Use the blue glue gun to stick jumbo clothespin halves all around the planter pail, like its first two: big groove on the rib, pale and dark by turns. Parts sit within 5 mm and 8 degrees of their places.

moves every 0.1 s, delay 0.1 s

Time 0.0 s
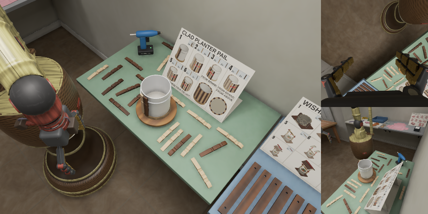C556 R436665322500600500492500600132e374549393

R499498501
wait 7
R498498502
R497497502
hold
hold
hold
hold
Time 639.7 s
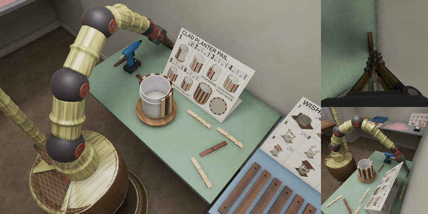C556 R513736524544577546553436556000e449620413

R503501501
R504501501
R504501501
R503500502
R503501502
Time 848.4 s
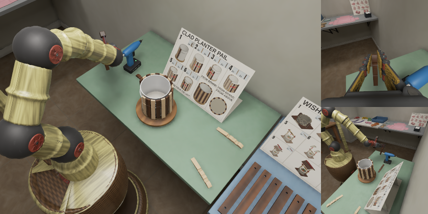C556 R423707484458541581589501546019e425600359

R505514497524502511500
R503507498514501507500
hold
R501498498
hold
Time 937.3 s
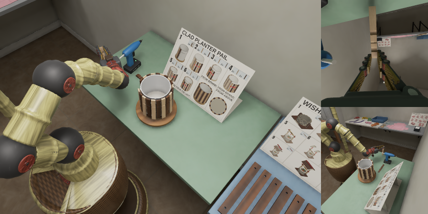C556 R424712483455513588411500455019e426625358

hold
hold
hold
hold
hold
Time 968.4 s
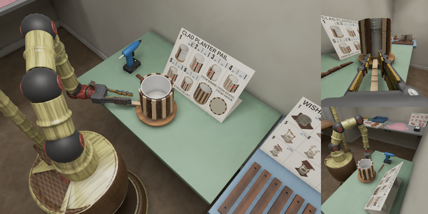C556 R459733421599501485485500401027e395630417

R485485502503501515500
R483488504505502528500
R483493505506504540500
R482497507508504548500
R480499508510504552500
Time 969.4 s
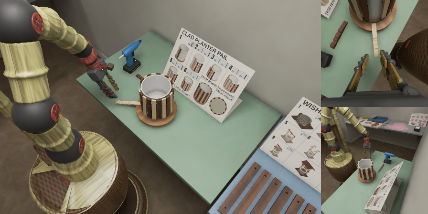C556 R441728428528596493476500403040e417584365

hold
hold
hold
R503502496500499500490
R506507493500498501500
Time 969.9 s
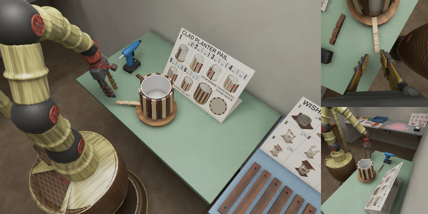C556 R440728429520598495476500403040e419583362

R510513491500497501500
R511517491501496500500
R510520492
R507520494500498500500
R505518497
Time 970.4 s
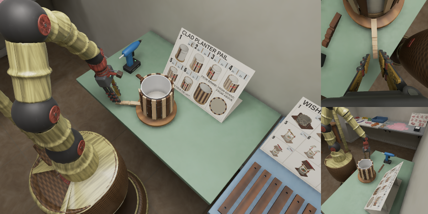C556 R445736426520598496481500402030e421585366

R504516498
R503512498
R502508498
hold
hold
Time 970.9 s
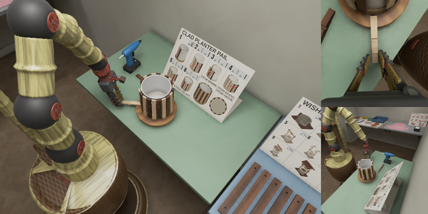C556 R447745425520598496481500402030e423588372

R500498499
R500499499500500500483
hold
R500498499
hold
hold
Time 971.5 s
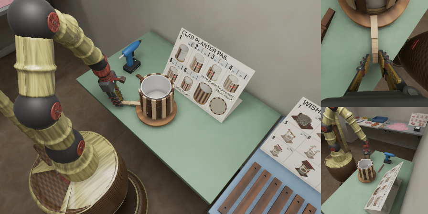C556 R447745425520598496481500402030e423588373

hold
hold
hold
hold
hold
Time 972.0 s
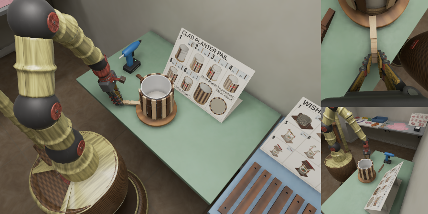C556 R447745425520598496481500402019e423588373

R499493499
R497486501501501500500
R493480507501504501500
R490479515500509502500
R487485530500515503500
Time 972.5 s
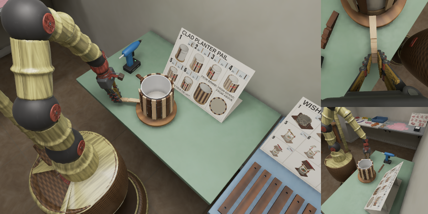C556 R446740426519598497479501402018e422586369

R484493541501521504500
R483499548503525505500
R482500549504526506500
R483499548504526506500
R483499548505526505500
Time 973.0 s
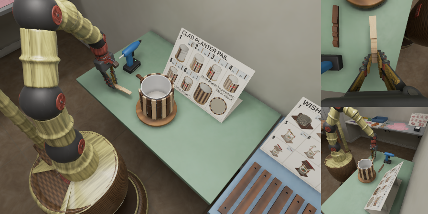C556 R437737450509599493441500419018e422590382

R483500548506526504500
R483502547506525504500
R486506538505520503500
R491512527504515502500
R495516514503508501500
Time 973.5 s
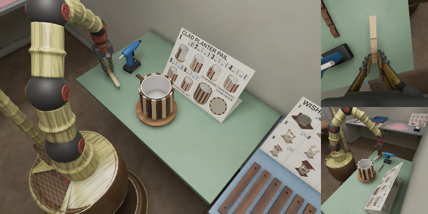C556 R428739473501600498413500450018e422598396

R499516505502503501500
R500512499
R500506498501500500514
hold
hold
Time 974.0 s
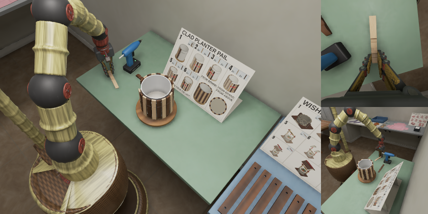C556 R428746476500600500411500455018e422602401

hold
hold
hold
hold
hold
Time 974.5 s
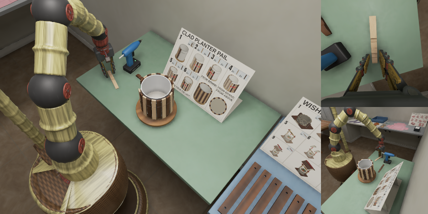C556 R428746476500600500411500455032e422602401

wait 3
R500498499
hold
hold
R500491499
R499484500500500500508
R497478504
R495479508
R494485511
R494493511
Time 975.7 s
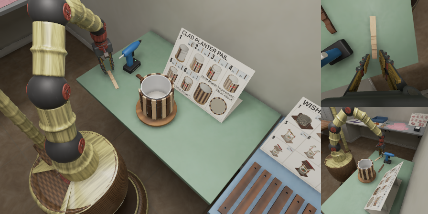C556 R426739478500600500411500455033e421600399

R497498506
hold
hold
hold
hold
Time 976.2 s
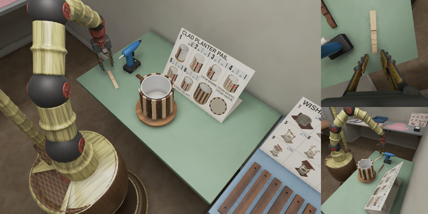C556 R425737481500600500411500455040e420600400

hold
R500504499500500500490
R500509499
R500515499500499500500
R500516499
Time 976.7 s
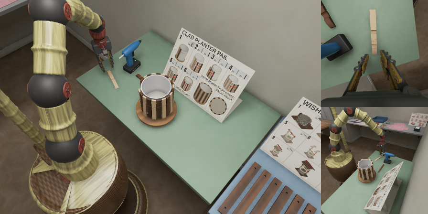C556 R425740481500600500411500454039e420601402

R500513498
R500507499
R500503498
hold
hold
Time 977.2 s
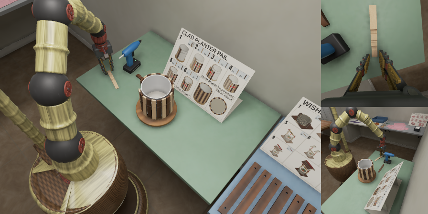C556 R425746481500600500411500454030e421604405

R500498499500500500487
hold
hold
hold
hold
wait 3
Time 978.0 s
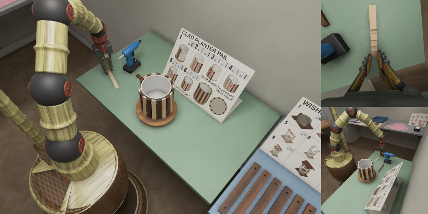C556 R425746481500600500411500454019e421604405

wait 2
R500492499
R501484500501500500500
R504472504505500502500
R509464510509500505500
R516457519516500509500
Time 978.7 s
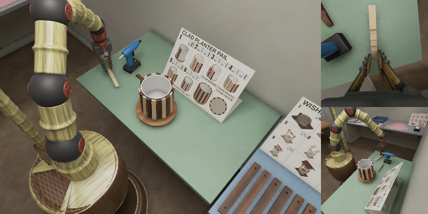C556 R425741482499600502411500454019e421601401

R520456525522500512500
R515457520525500514500
R507459511525501513500
R495460499524501512500
R485463489523500512500
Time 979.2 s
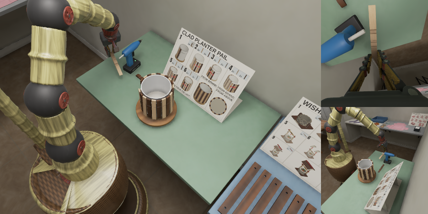C556 R432721492481592534411499454019e428592384

R480468482523500512500
R483479483522500512500
R488489487522500511500
R491496490523500512500
R494505492527500515500
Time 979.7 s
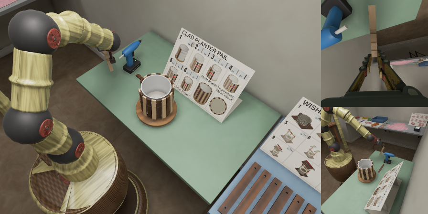C556 R425706486464562570411500455019e425593363

R497515493532500517500
R502518495529501515500
R503514496522501510500
R501506496513500505500
R499501496505500502500
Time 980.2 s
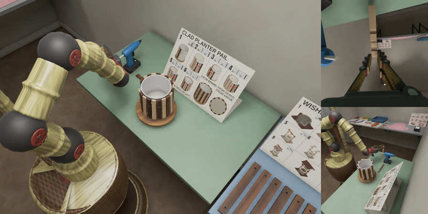C556 R424712484456515588411500455019e432613371

hold
hold
hold
hold
R500499499
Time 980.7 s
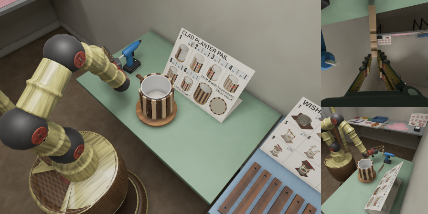C556 R424712483455511589411500455019e433615372

hold
R500499498
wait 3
R500503498
R501507496
R503509492
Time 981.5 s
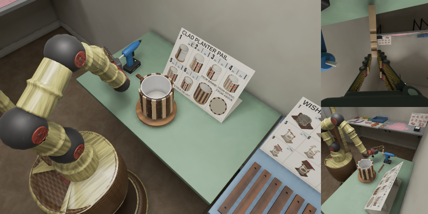C556 R424713483455511589411500455019e433616373

R506507488499500500500
R509506481496500498500
R511509476493500496500
R512509473490500495500
R513511471486500494500
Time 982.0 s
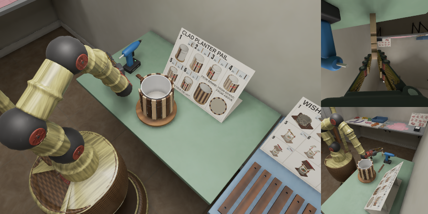C556 R428717476456515588411500455019e435615370

R513515472484500492500
R513517475483500491500
R510518479483500491500
R508517483483500492500
R506517487483500492500
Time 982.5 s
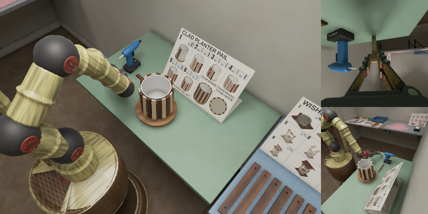C556 R434724464459540582411500455019e433607361

R505516489483500491500
R504515491483500491500
R503514492483500491500
R503514494483500491500
R502512496483500491500
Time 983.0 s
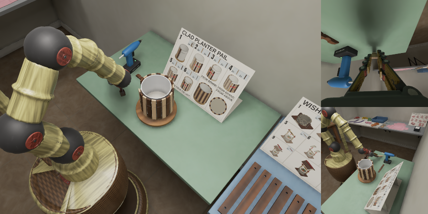C556 R437735458468570564411500455019e430600361

R501511497483500492500
R500510498483500492500
R500509498483500492500
R499508500484500492500
R499507500484499492500
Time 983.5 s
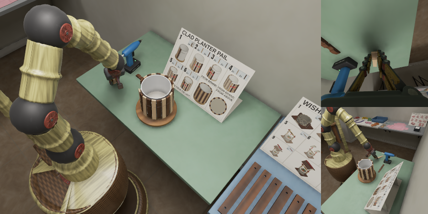C556 R437741457479588542411500455019e431593374

R499506500485499492500
R500504500486500493500
R500503499489501494513
R500502498493500496500
R500500498497500498500
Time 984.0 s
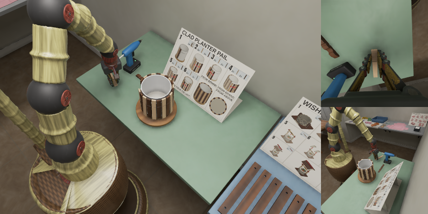C556 R437745458492599515411500455019e428591387

hold
hold
hold
hold
hold
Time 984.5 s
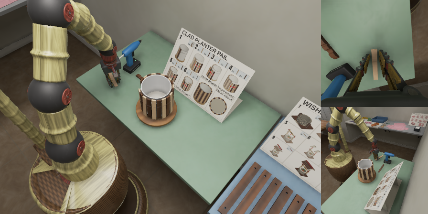C556 R437745458494599512411500455032e428592388

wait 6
R500491498
R499483497499499500540
R492473495494497497540
R485468496486494492540
R479469506476490485540
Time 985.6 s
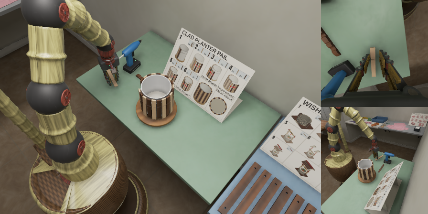C556 R436739456495599509412499453032e426589384

R480473519468486479540
R490478533467486476540
R500481542470487475536
R509482545474488477500
R515483548478489478500
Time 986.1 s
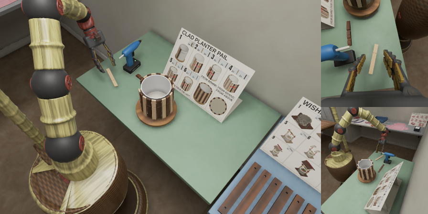C556 R429725471535585460425500434066e412603408

R521485550481490480500
R525488551484491482500
R526490547488492484500
R521493535492494488500
R513495521495496492500
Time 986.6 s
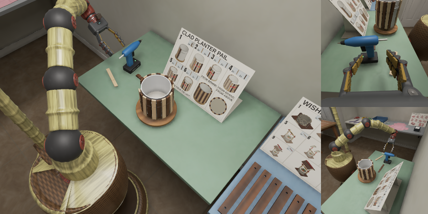C556 R441719497564555446436499423080e406637435

R506496508
R502497501
hold
hold
hold
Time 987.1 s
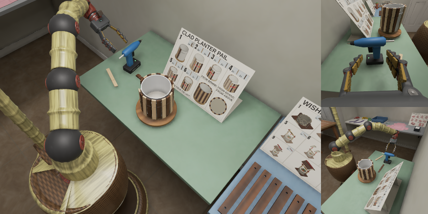C556 R443718501568551446438500422080e406645439

R504502496500499499500
R508504492
R514509486500498500500
R519513483500497501500
R522515480
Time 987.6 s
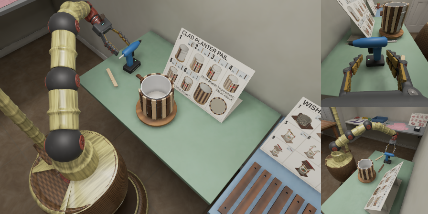C556 R447722497569550448440500420080e407643438

R523515481
R521514483500499500500
R518511486
R511507490
R506502494
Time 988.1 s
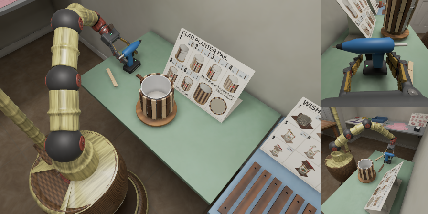C556 R458730489570550449441500419080e412638436

R503500497
hold
hold
R500498498501500500482
hold
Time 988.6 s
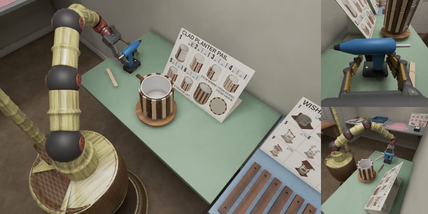C556 R459731489570550449441500419080e413638436

R500498498500500500500
hold
hold
hold
hold
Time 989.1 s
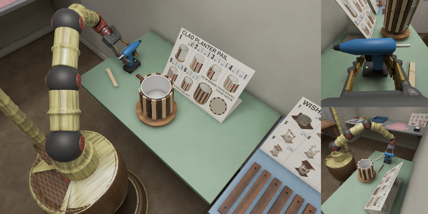C556 R459731489570550449441500419062e413637435

hold
R500498499500500500491
hold
R500498498
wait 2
R500498499
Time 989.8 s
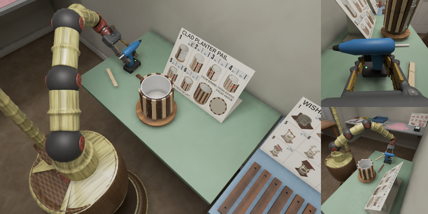C556 R459731488570550449441500419053e413637436

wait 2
R500494499
R500490497
R498483491500503500500
R495480483500507501500
R492480471499513501500
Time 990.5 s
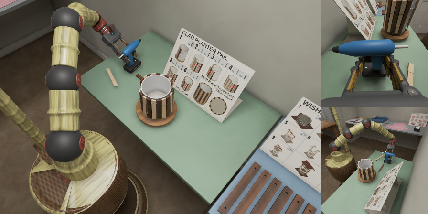C556 R459728487569550448440499420053e414635434

R489484459498517502500
R487487453497520502500
R486488450498521503500
R486488449498522503500
R486487449498522503500
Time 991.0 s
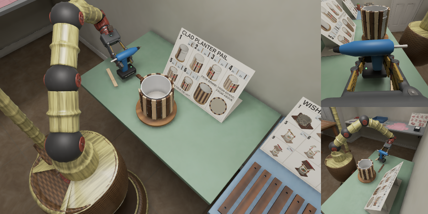C556 R453721467549550429420495441053e418626429

R485488450498523503500
R485489450498523504500
R485489450498522504500
R486489450499522504500
R486489452499522504500
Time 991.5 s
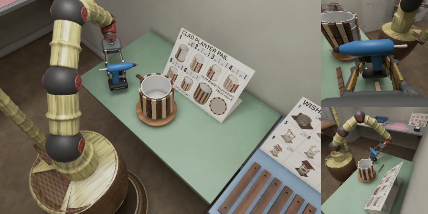C556 R446716441515550415404488476053e426615419

R487489456499520504500
R490491467500515503500
R493493478500510501500
R496496489499505501500
hold
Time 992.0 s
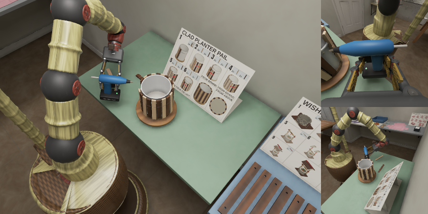C556 R440713423488550414402483504053e432605407

R500498499500501500500
hold
hold
hold
hold
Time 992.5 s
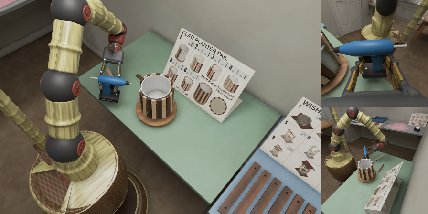C556 R439712421485549414402483507053e433605407

R504498498
R508498497
R513499495
R516499495
R515498495
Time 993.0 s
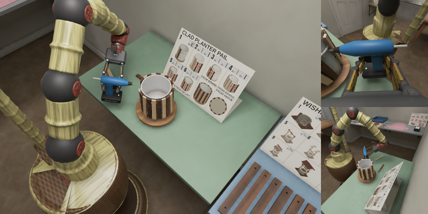C556 R442713421485549414402483507053e434605407

R511498496
R505498497
hold
hold
R500498499500499500495
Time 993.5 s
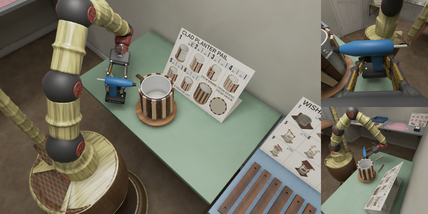C556 R447713419485549414402483507053e437605406

hold
R500498499500500500500
hold
Re502499505
hold
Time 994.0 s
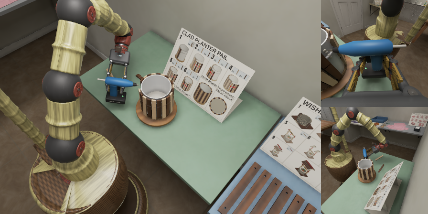C556 R447713419486549414402483507049e437605406

R500500498
R500503499
R500506499
R500508499
R500509499
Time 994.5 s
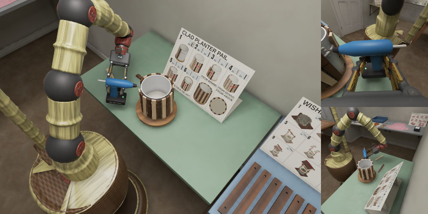C556 R447715419486549414402483507049e437606407

R500509499
R500508498
R500507498
R500505498500500500504
hold
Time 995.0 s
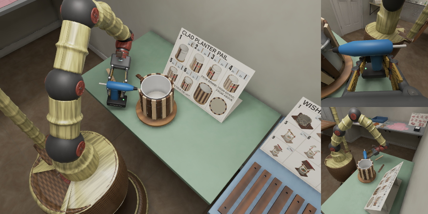C556 R447721419486549414402483507049e438609410

hold
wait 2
R500498499
hold
hold
R496495499
